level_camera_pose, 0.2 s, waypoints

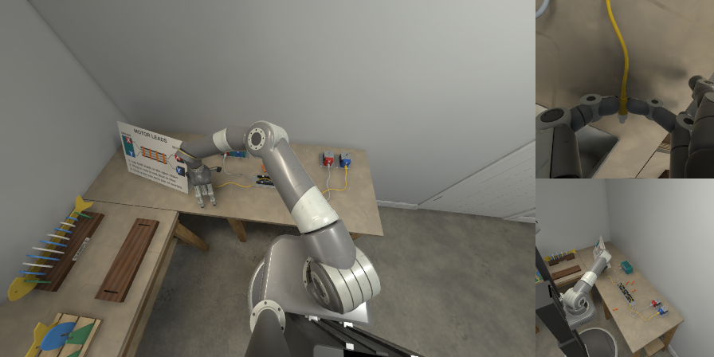R -324 854 468, 1 100 -6, 18 -6 -98, 6, tips 0 -18 158, 30 97 175, 0 11 158, -30 99 175. Base. Camera 1693, 0 85 53, 100 0 0
R419714367501600494518494402006t500500500i500500500m500500500r500500500 B500500500

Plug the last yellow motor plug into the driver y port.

R420714368501600494515494401000t500513492i500497501m500481489
